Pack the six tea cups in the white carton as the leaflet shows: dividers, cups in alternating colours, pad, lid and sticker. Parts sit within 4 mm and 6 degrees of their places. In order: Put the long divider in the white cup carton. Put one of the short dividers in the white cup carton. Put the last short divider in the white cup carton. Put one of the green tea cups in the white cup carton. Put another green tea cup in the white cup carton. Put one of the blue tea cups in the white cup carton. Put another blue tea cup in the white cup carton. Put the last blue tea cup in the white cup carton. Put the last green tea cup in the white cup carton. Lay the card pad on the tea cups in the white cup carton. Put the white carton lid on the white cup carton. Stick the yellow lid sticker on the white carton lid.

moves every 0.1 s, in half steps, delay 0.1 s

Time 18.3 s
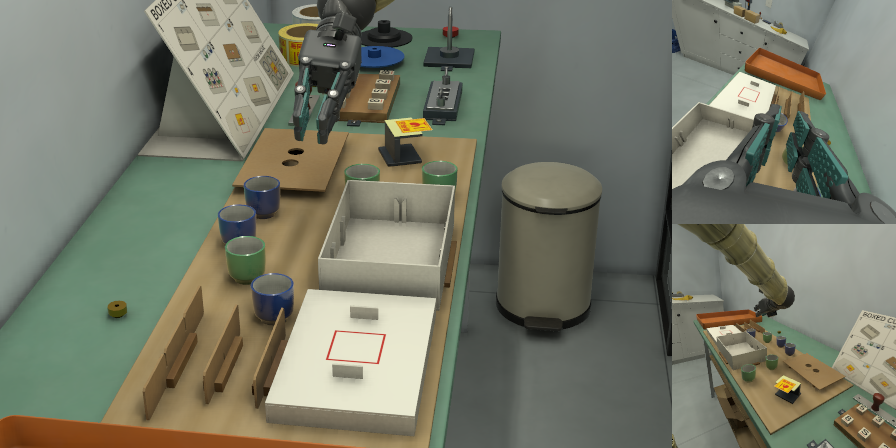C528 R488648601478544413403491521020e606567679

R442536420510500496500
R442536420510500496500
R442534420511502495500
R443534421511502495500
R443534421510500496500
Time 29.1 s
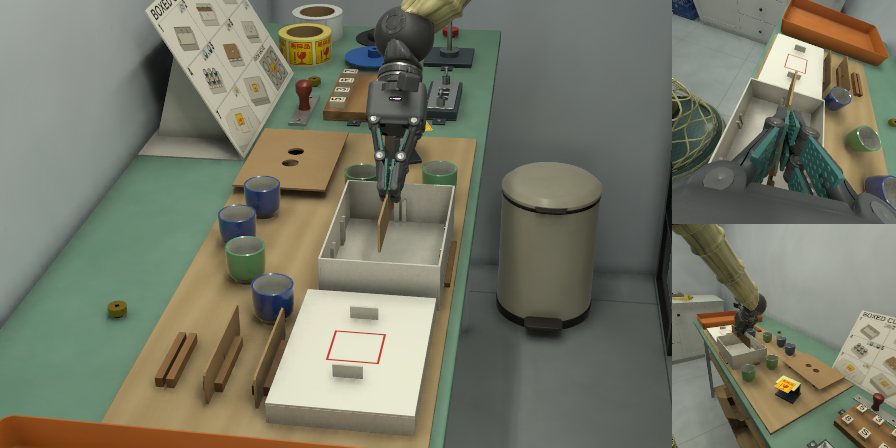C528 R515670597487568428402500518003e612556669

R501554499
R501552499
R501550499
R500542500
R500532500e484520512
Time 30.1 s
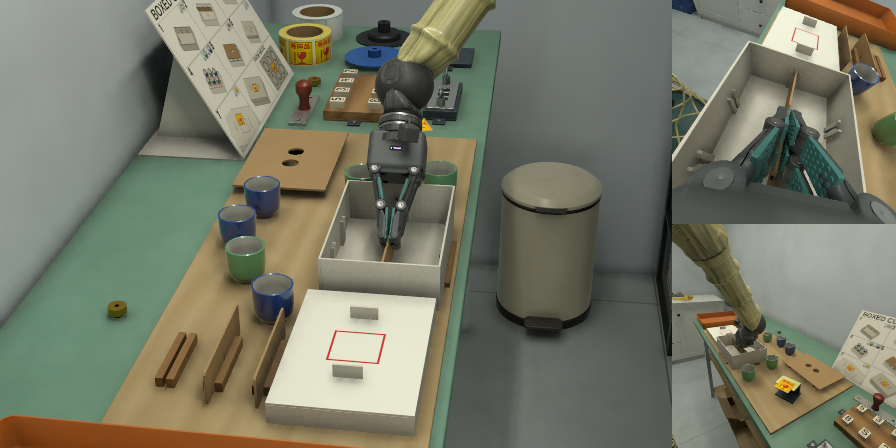C528 R515688597487568428402500518003e603567675

hold
hold
hold
R500480500
R499450499
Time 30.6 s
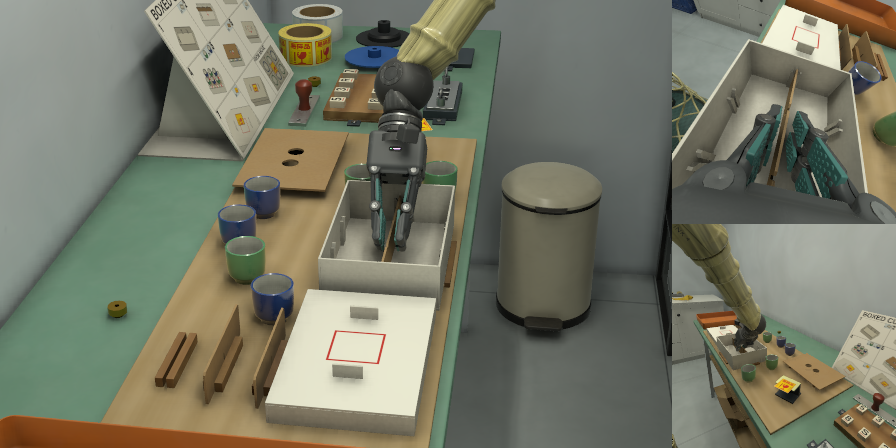C528 R515688597487568428402501518018e603566674

R499422496
R496404493
R481410477500500500503
R457438450
R436468428500500500500
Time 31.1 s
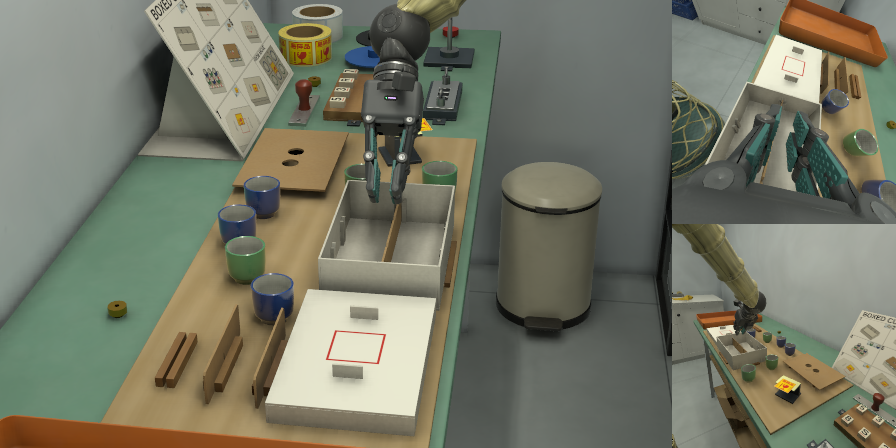C528 R514668595487568428402500518019e611555667

R426490418e439512448
R431498417
R429502418
R428502417
R429502415
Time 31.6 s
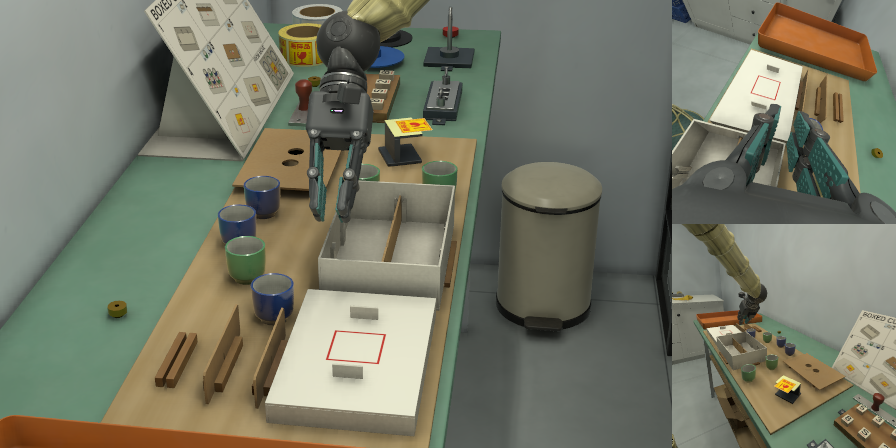C528 R493664571487569428402501518021e596557650

R428502417
R426502415
R428502417
R429502418
R429510421
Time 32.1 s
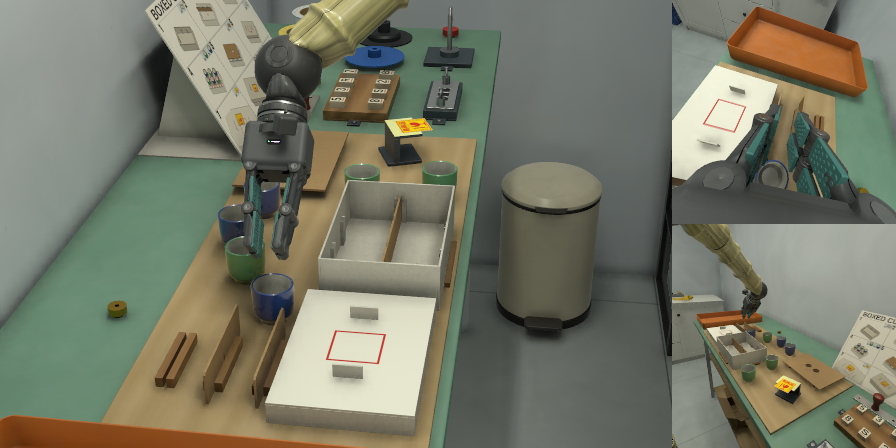C528 R474664549488569429402501518021e580565631

R430526423
R447542440
R474554467
R492546489
R497524500
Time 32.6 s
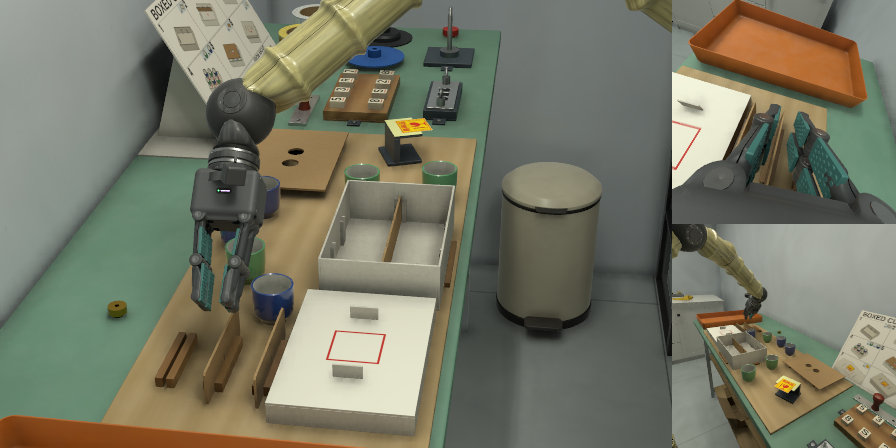C528 R461673534487569428402501518021e567577616

hold
hold
R499518484
R493536470501500501500
R492544466
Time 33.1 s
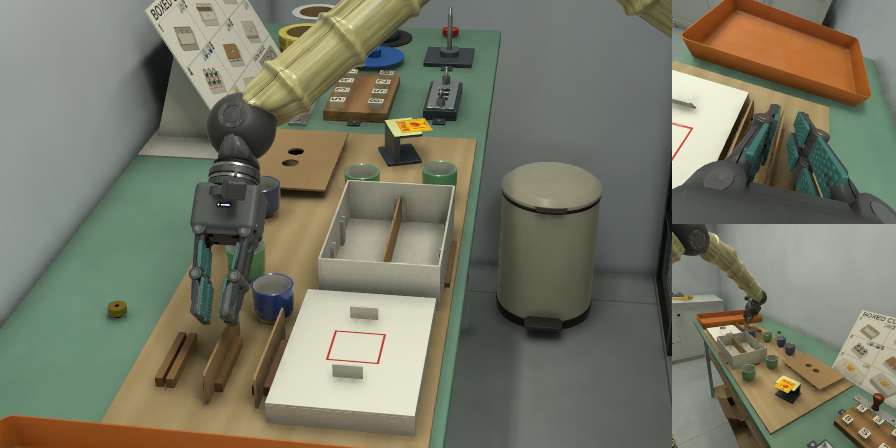C528 R460676533487568428402500518021e565579616

R495540474
R497536486
R500532492500502500479
R500520494
hold
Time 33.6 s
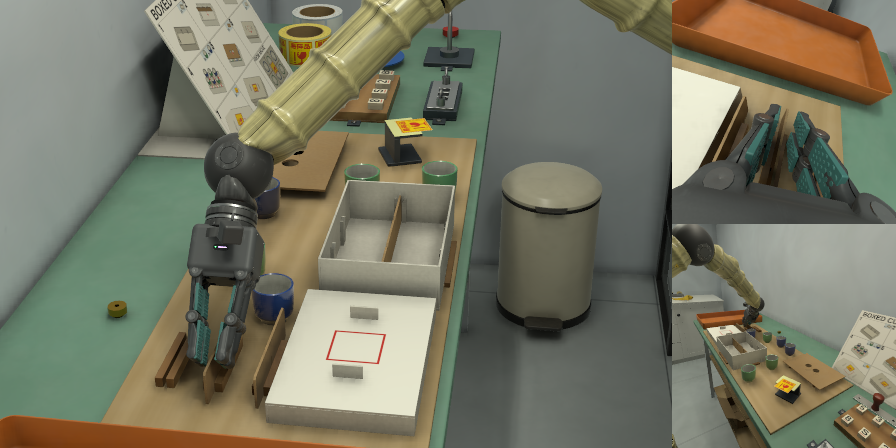C528 R459687526486569429402500519016e560586613

hold
R501496501
R500484500
R500472500
R500464500
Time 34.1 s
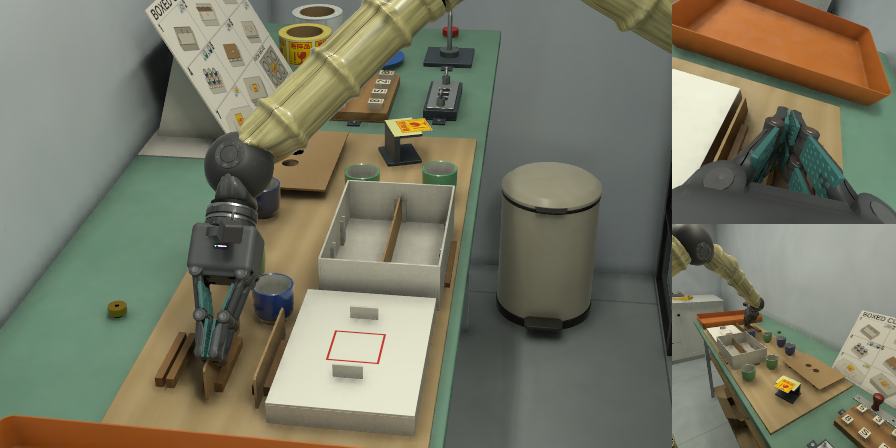C528 R459685526486569429402500519003e561586612

R501460501
R504442507500504500500
R511428514500510500500
R529432539500528500500
R546452562500544500500
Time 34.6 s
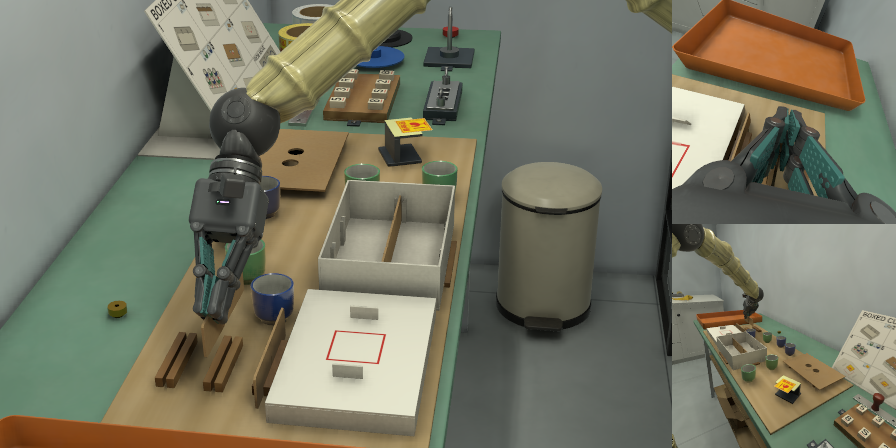C528 R461670529481569430403499525003e567576612

R557474579500554500500
R560494584500560500500
R561502586501562499500
R561502586501560499500
R562502584501560499500
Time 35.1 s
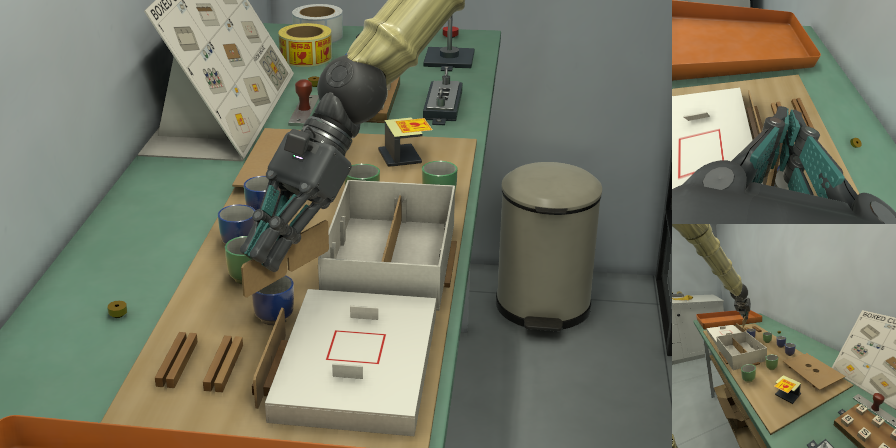C528 R476666551448568449430500571003e589555624

R561504586501562499500
R561502586501562499500e555468525
R561502586500562500500e554468506
R560504584500560500500e550468485
R555502580501558499500e546466470
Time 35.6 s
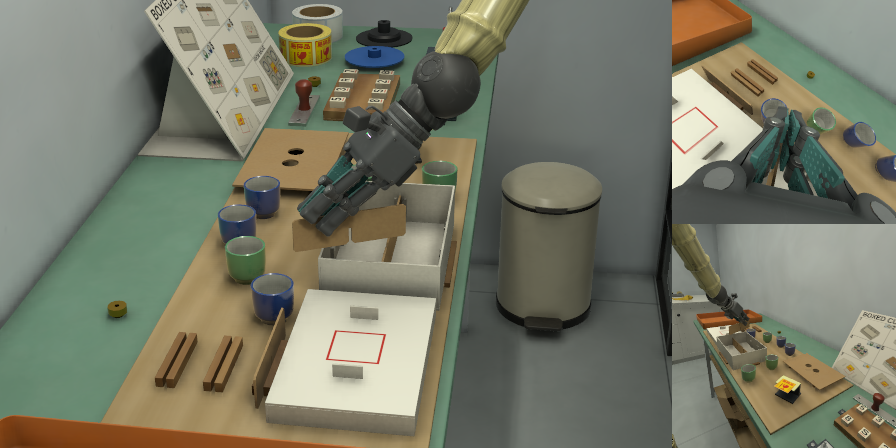C528 R493666575428568485480500598003e604546636

R547502566501548499500e535470461
R536502549501538499500e525478462
R521502533501526499500e516488471
R510502519501516499500e509494478
R504502510500508500500e503496486
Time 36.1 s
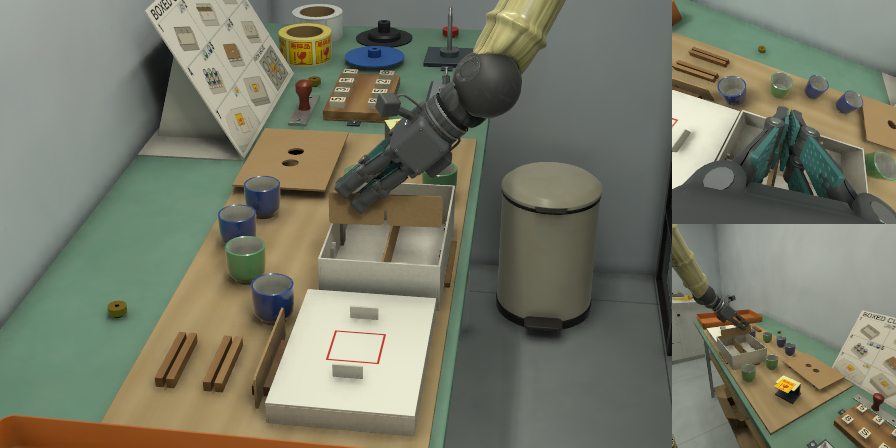C528 R504667589428568511515500599003e613540630

R501500504500504500500e502498493
R501500501e500498497
hold
hold
hold
R499516499500502500500
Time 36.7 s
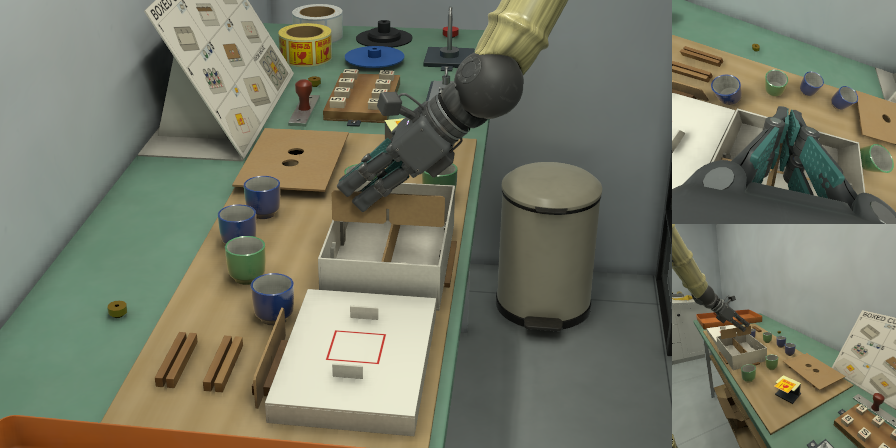C528 R505667590428569513518500598003e614539628

R497534497
R497548497
R499554501
R501556501
R500554500e455532511
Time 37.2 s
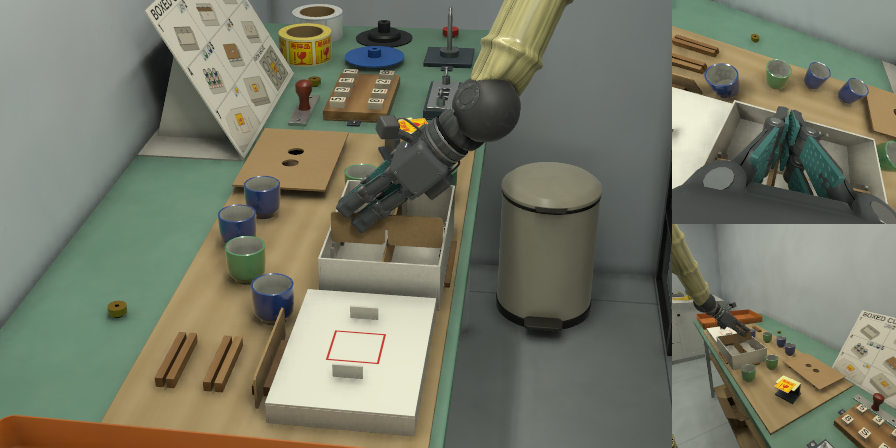C528 R504676590429569514519500598003e605545630

R500544497e463526505
R500532497e472520505
R500516500
hold
R500502500
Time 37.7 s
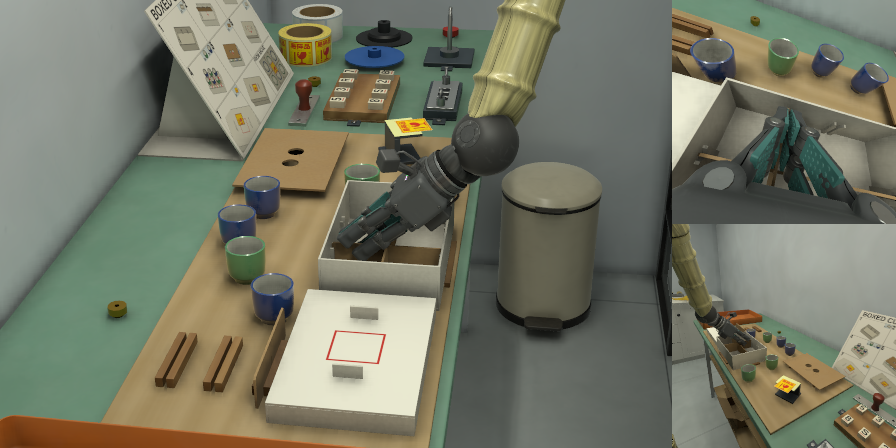C528 R504687590429569514519500598003e597551632

hold
R500502500500500500512
hold
R500500500
hold
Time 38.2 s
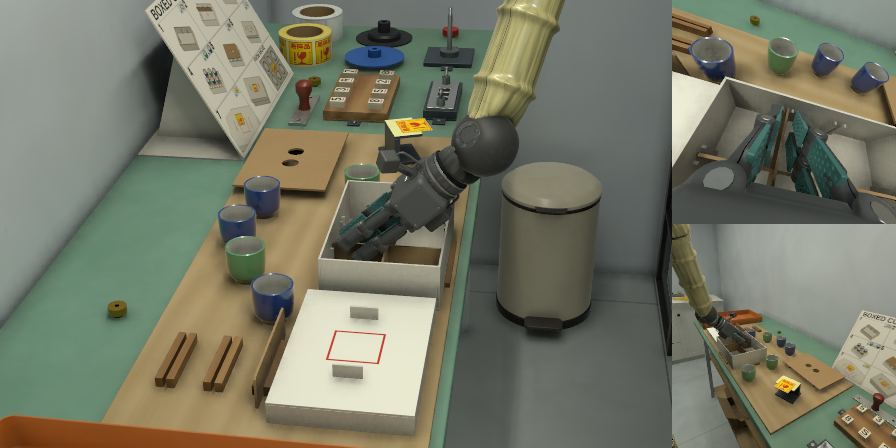C528 R504687590429569514519500598018e596551633

R501494499
R499470499
R497444494500496500500
R489428477500482500503e555464494
R478434457500466500500e545474504
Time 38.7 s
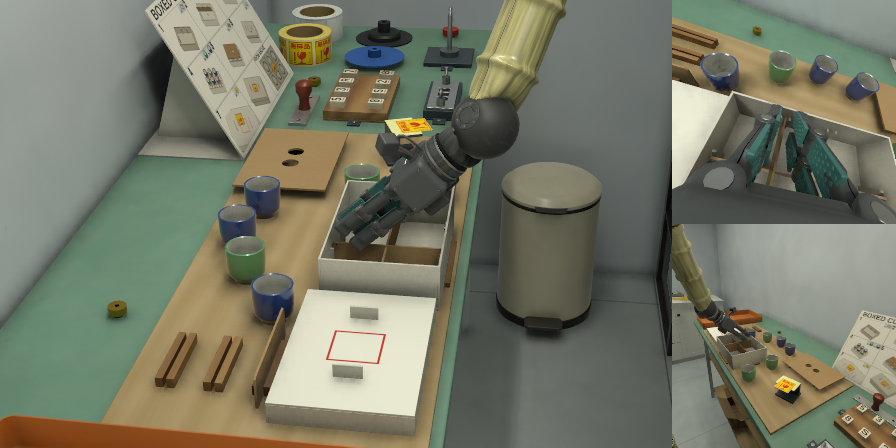C528 R504681589428568513518500598018e601547632

R467460437500452500500
R462486426500442500500
R459502423500438500500
R459502423500436500500
R460502422500438500500
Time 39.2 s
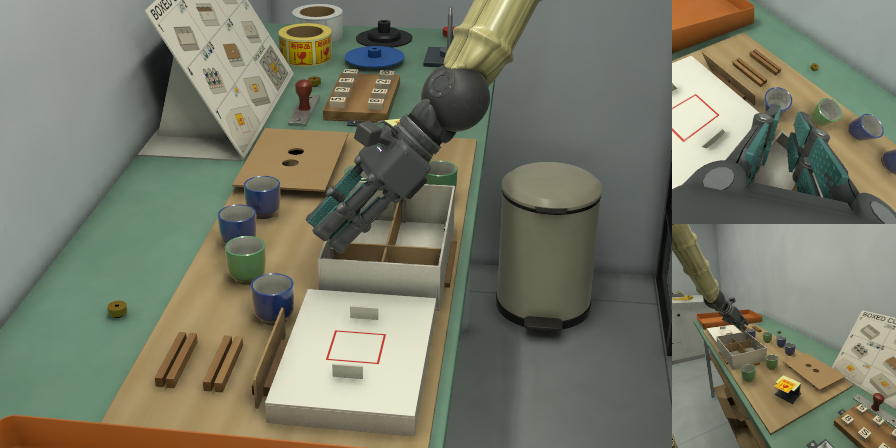C528 R494671571431569477468499595021e603548637

R462504420500438500500
R463506422499436499500
R462504423499436499500
R462504423500438500500e435550482
R463504424500440500500e431556481
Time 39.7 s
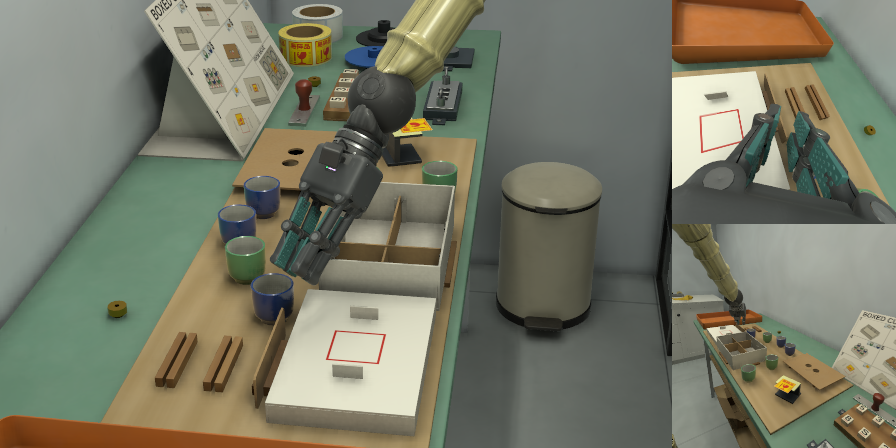C528 R485672551452569446425499566021e590557635

R466504433499444499500e435556476
R471504442499452499500
R479504456499464501500
R486502469499476501500
R493500484500488500500
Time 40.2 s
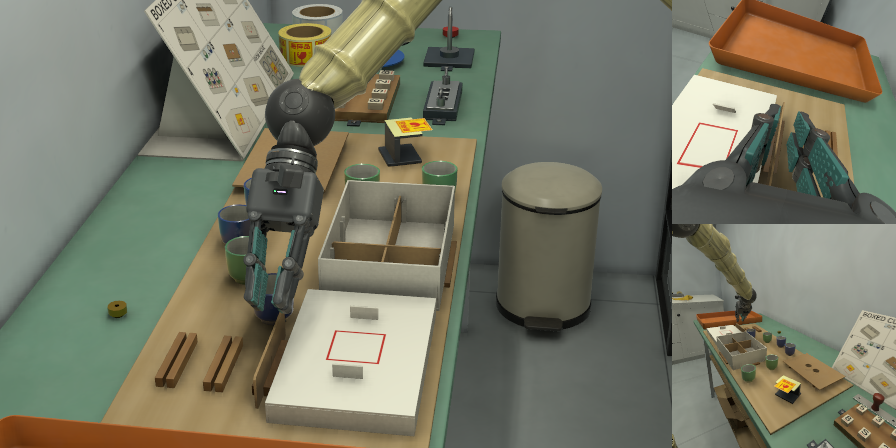C528 R476673534484570430402500522021e574570628

R497498494500496500500
hold
hold
R497518486
R495536469499500501500
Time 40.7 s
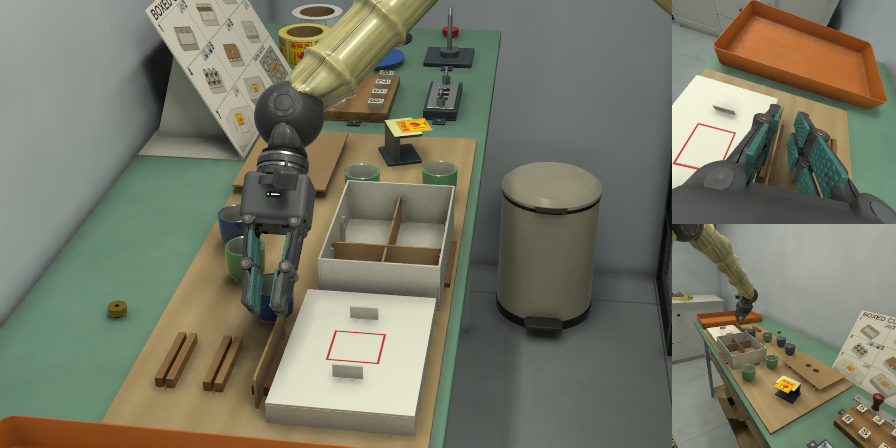C528 R475673532487570430402500519021e572572626

R493544467
R495540477
R497534486
R499532490
R499520496
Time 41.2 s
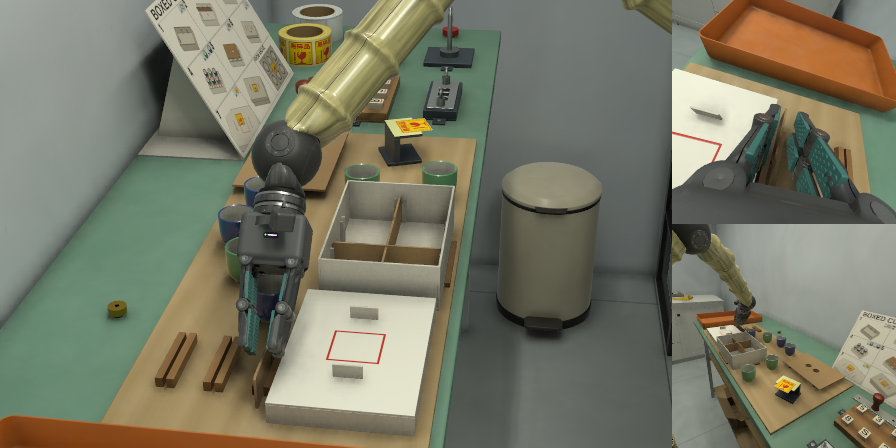C528 R474684526486569429402499518021e566579623

R500506500500500500479
hold
hold
hold
R501498499
R501486499
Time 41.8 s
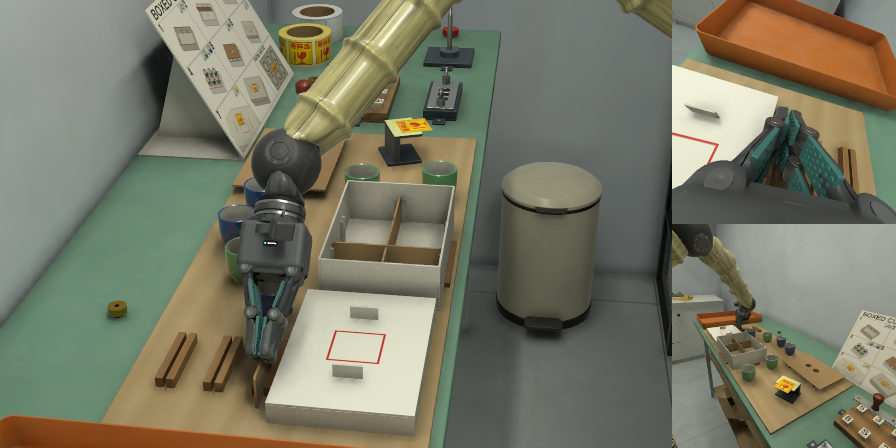C528 R474685525487569429402500518002e565580623

R500472500
R500464500
R501460501500502500500
R503444509499504499500
R508428520499510499500
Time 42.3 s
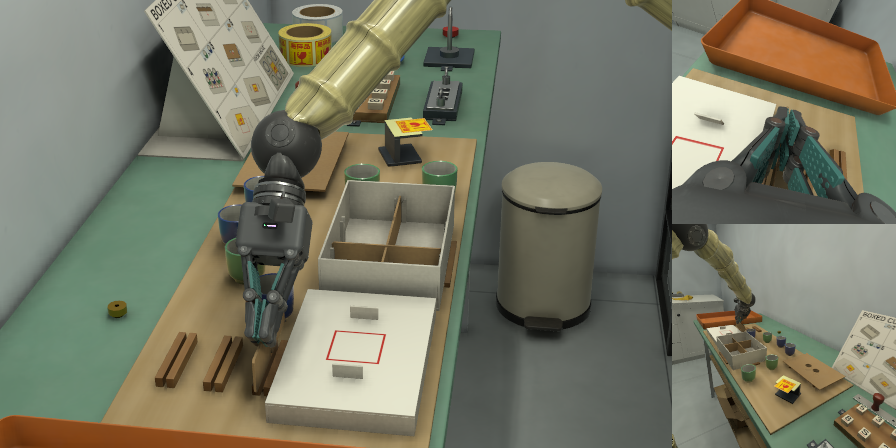C528 R474678526486569429402499519002e569576622

R522432551500528500500
R536450580500544500500
R544474600500554500500
R545494610501558499500
R546502611501562499500
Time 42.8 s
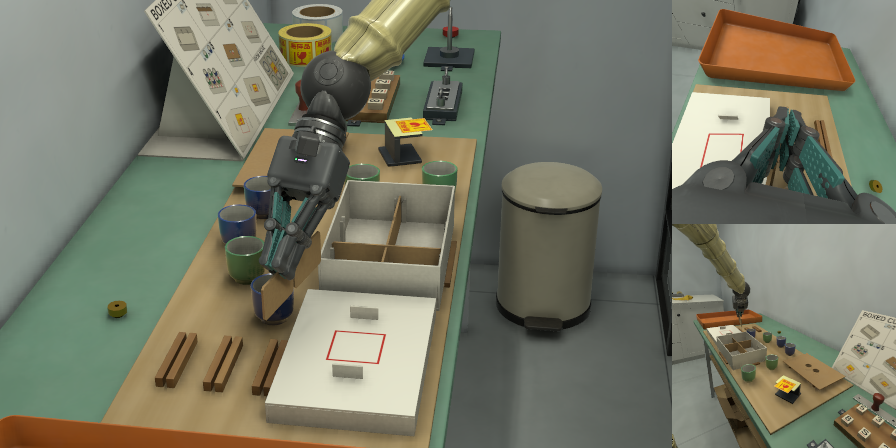C528 R481664542465568436412500548002e587558630

R548502612501562499500
R548502615501562499500
R546504614501562499500
R548504612501562499500e567460497
R548504612501562499500
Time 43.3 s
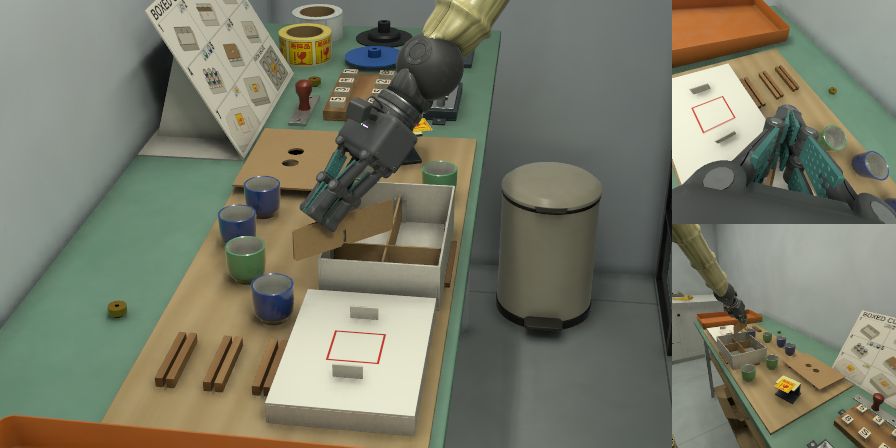C528 R494664573436569465453501588002e608546641

R546502611503562500500
R544504605504558499500
R537502587501550499500e539470448
R529502567501538499500
R518502544501524499500
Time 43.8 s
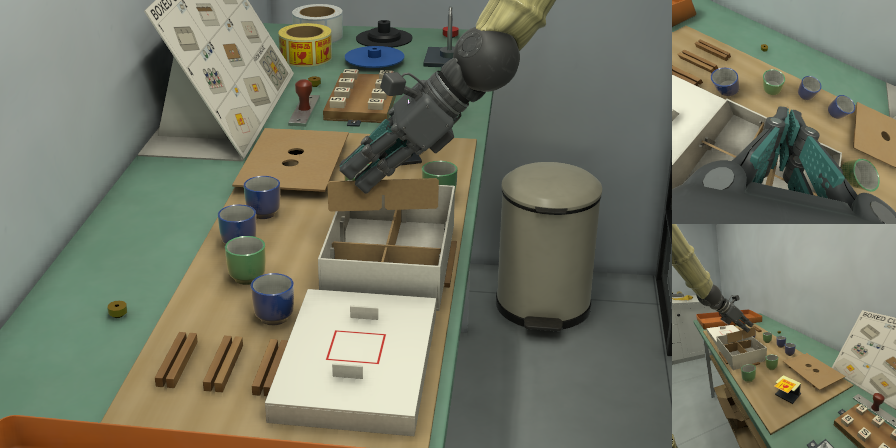C528 R506664601427569502504501600002e622538637

R508500526501516499500
R503500514501510499500
R501500507
R500500503500502500500
hold
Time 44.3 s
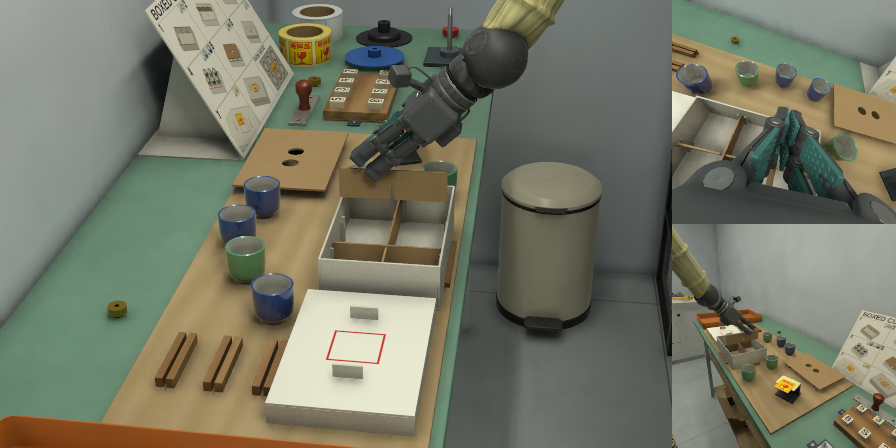C528 R509665609429569513518500598002e625536632

hold
hold
R501516499
R503534497501500501500
R501548499
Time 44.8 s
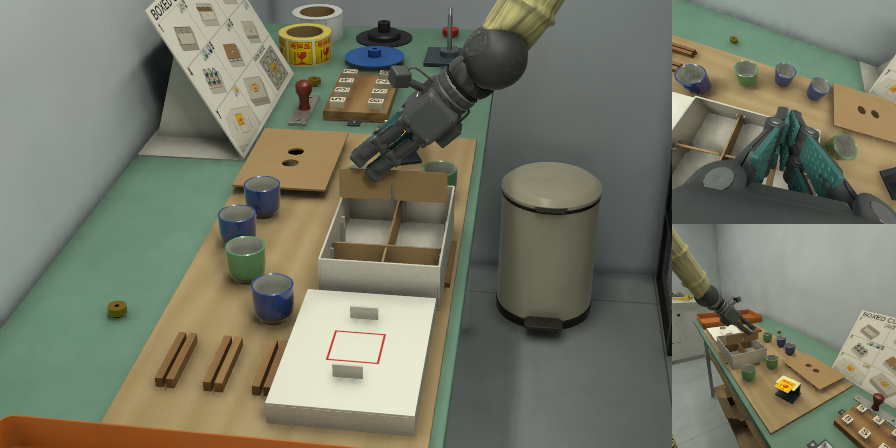C528 R510666609429569513519500598002e624536633

R500554500
R501554499e450532532
R501552499e453532526
R501544499e460528522
R500534500
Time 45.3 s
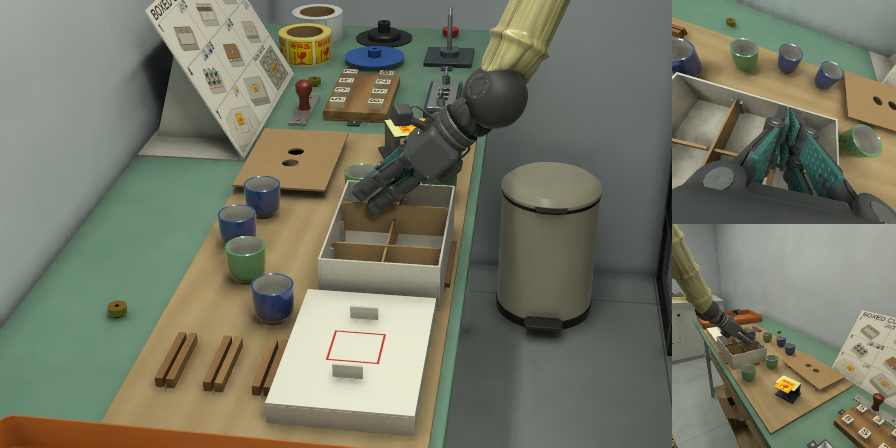C528 R510680609429569514519499598002e611545642

R500518500
hold
hold
R499502499499500499512
hold
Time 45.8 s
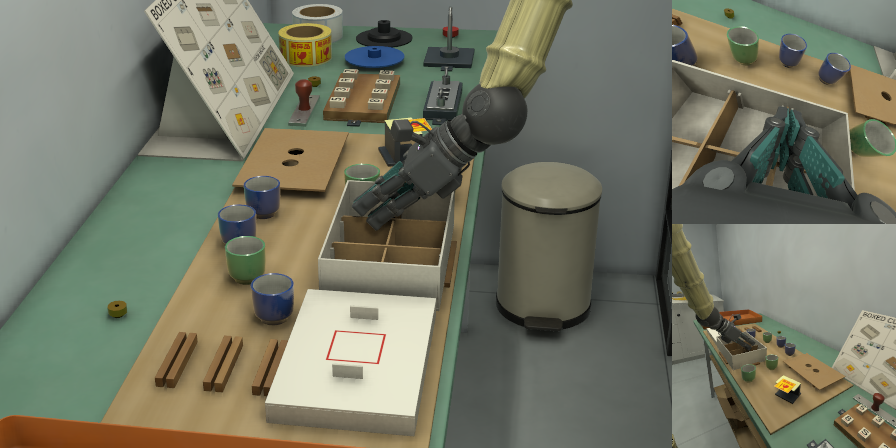C528 R510684609429569514519499598002e607548645

hold
hold
R501484501
R501460501
R503444514500496500504
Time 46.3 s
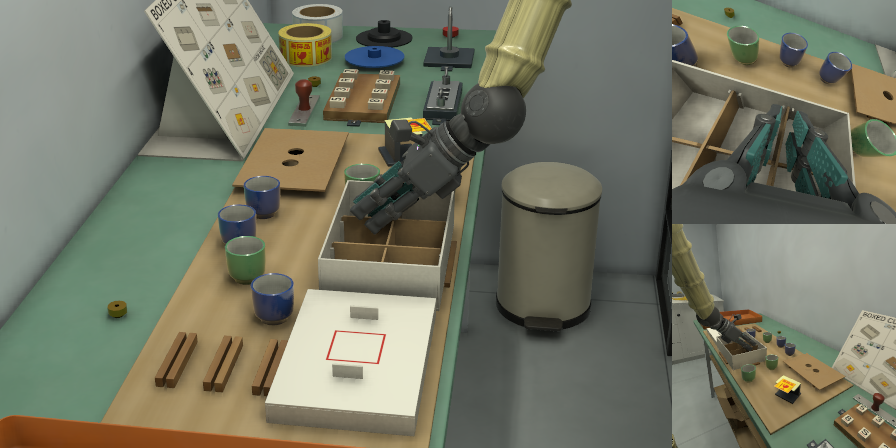C528 R510683609429569513519500598018e608547644

R505442540501488499500
R508456565501482499500e576482546
R510474582499478499500e568498573
R510486588500474497500e562510587
R511494589500474497500e555516586
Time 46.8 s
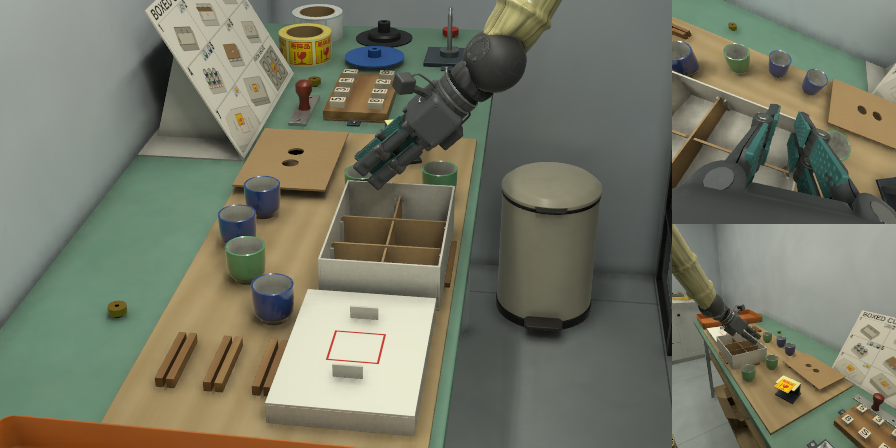C528 R511672619428569507509499600022e625542653

R510498579500478497500
R509498561500482497500
R505498540501488499500
R501500518
R500500503500500500500
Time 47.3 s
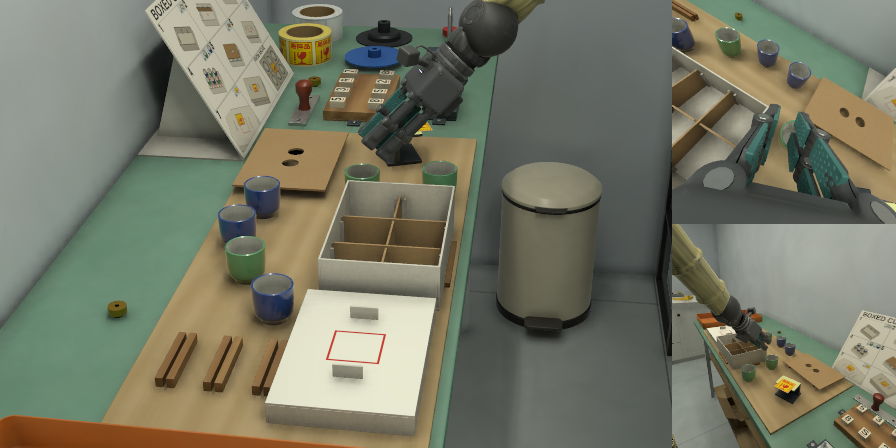C528 R514670640430571491487500599022e637545669

hold
hold
hold
R484518498
R469534497
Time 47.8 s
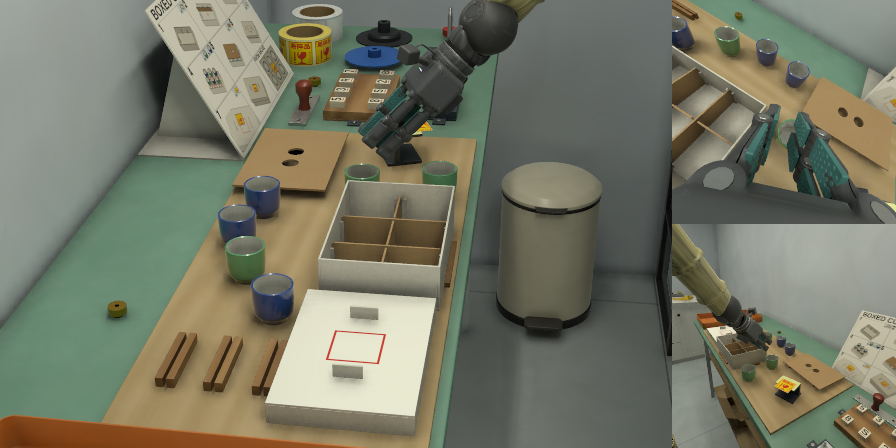C528 R514670641430571491487500599022e637545669

R466544497
R475540497500502500500
R486534497
R492532497
R497522500
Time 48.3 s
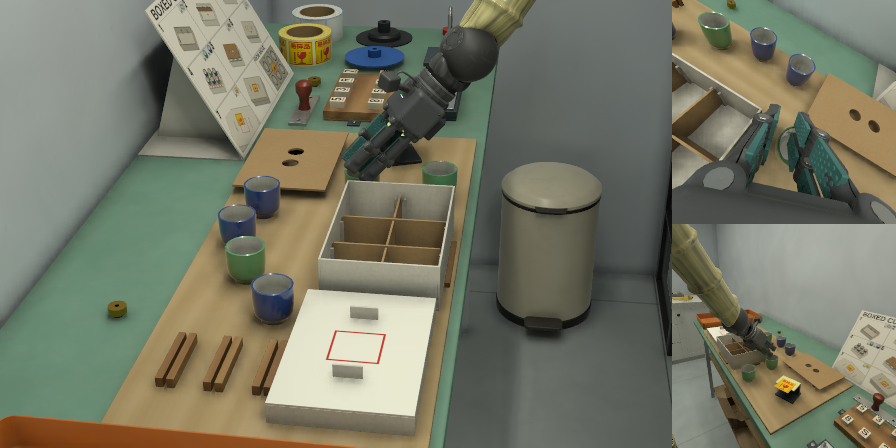C528 R507681640431571492488500599022e626553676

R499506501
hold
R500498497500500500478
hold
hold
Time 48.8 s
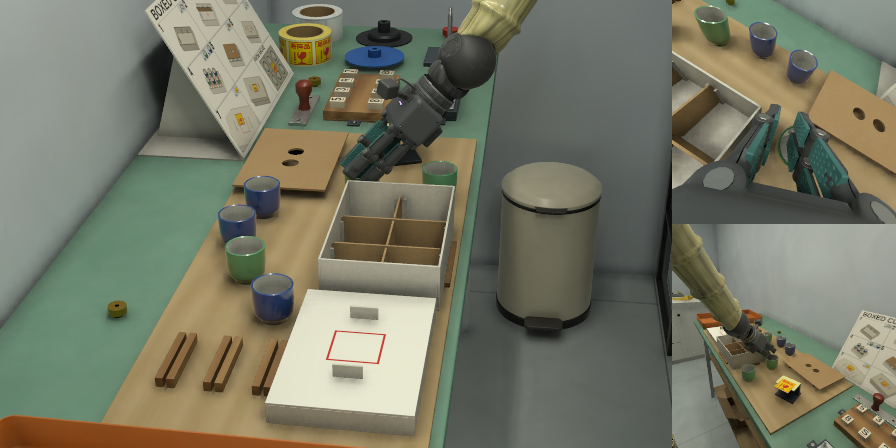C528 R506683640430571492488500599014e624556678

hold
R500494500
R501466499
R502436493500498500500
R502414473500492500500
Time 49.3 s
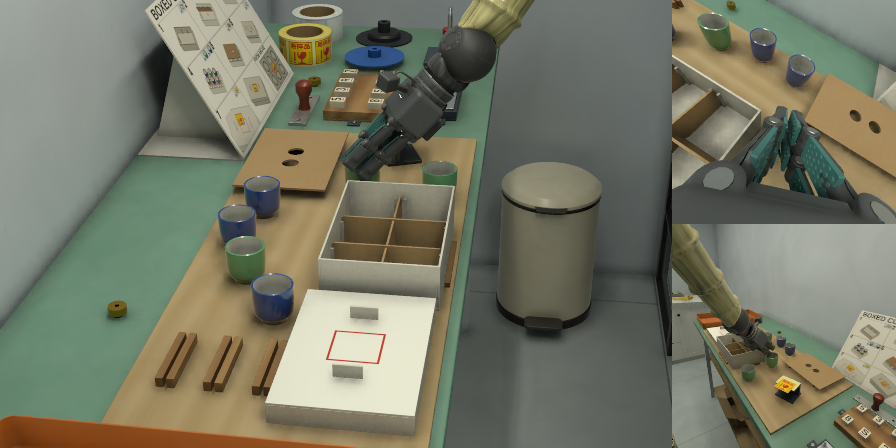C528 R507678640430571491488500599005e626554676

R501414449500486500500
R501436424500478500500
R503466402500472500500
R503490394500468500500
R503500391500468500500
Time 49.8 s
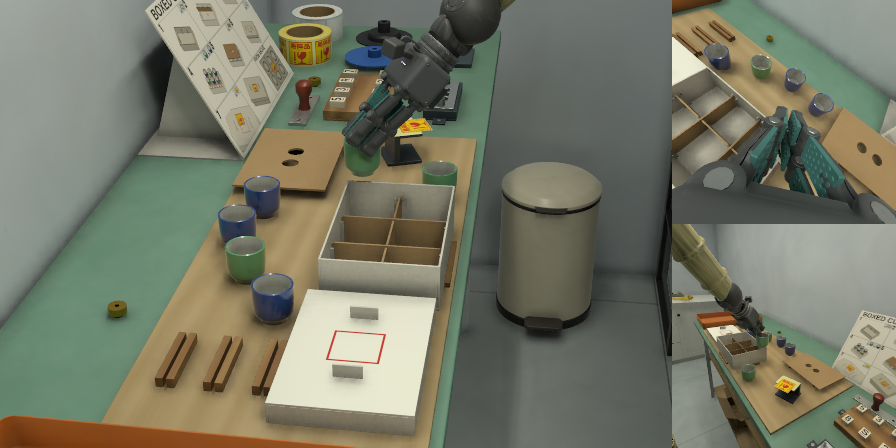C528 R507662621433571479470500595005e632541657

R504502393500468500500
R504502401500470500500
R503502425499476501500
R502502451499484501500
R503502472497490500500
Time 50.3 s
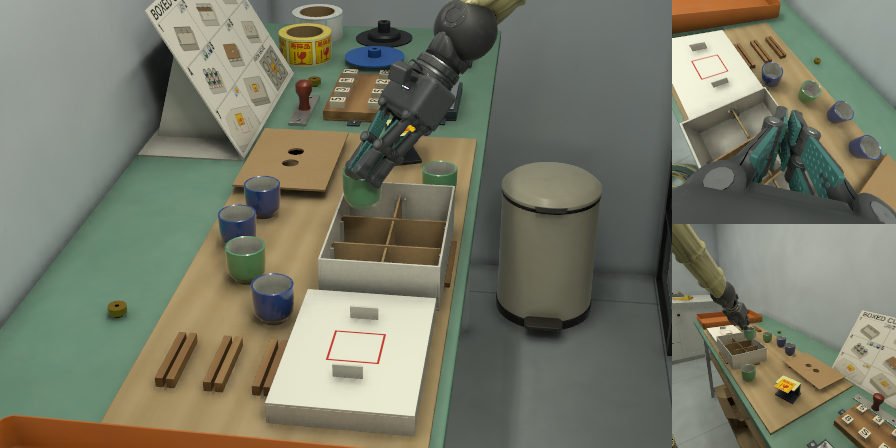C528 R508662596440571463447499585005e626542654

R502502484
R500500492500498500500
hold
R500498500
hold
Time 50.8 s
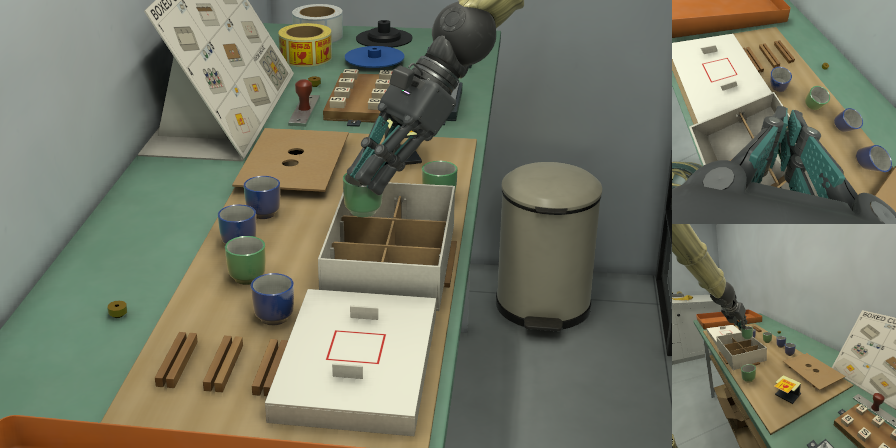C528 R508663593442571461444500583005e624543655

hold
hold
R499526501499500499500
R497554503497500497500
R496570501
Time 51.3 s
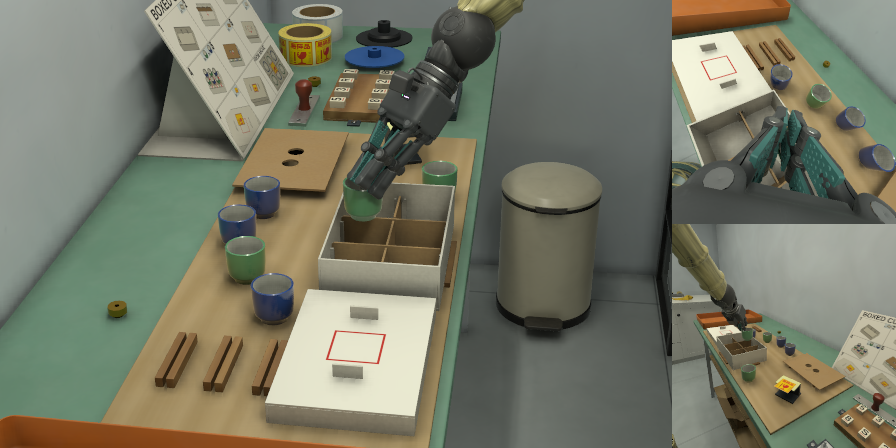C528 R508666594442572460444501583005e622544656

R499570501497500500500
R501556499
R501540501
R500522500
R500508497500500500510
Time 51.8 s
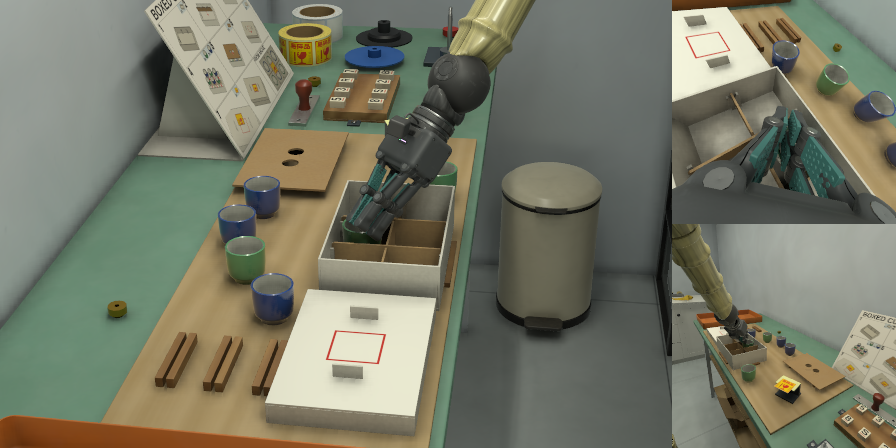C528 R508682594443571459444502583005e611558671

R501500499500500500507
hold
hold
hold
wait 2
R494468500500502500500
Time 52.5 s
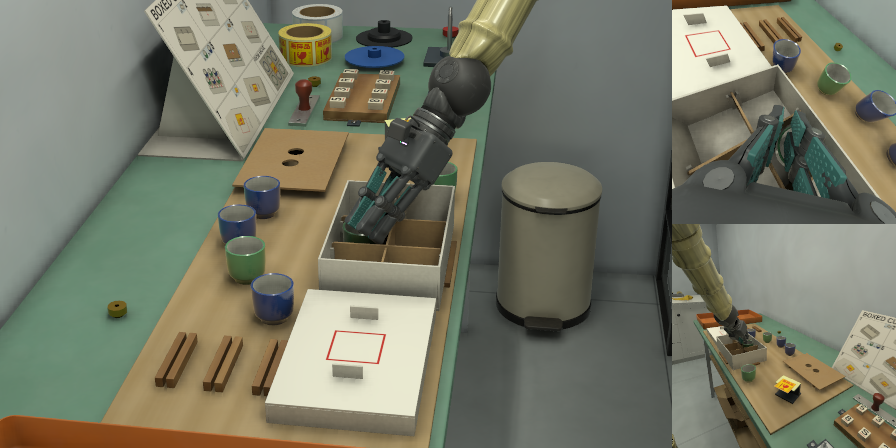C528 R508682594443571459444502583013e610559672

R486440500500506500509
R467442498501518501500
R442466501501532501500e490460409
R428488503501538501500e470472403
R428494500501538501500e462484406
